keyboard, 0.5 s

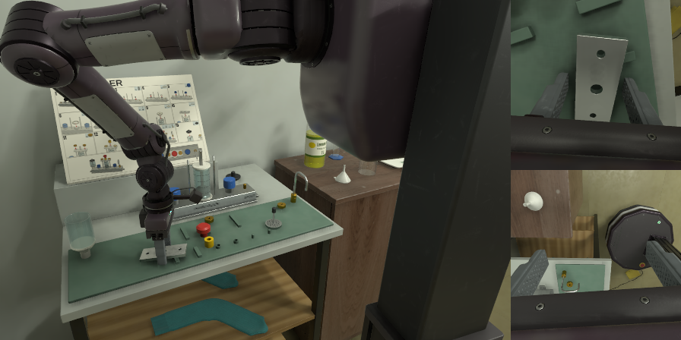R 427 168 1002, 0 100 -1, 54 -1 -84, 110. L -221 509 697, 0 100 0, 8 0 -100, 60. Camera 531, 0 39 92, 100 -1 0

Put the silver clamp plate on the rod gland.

L> w1 x23
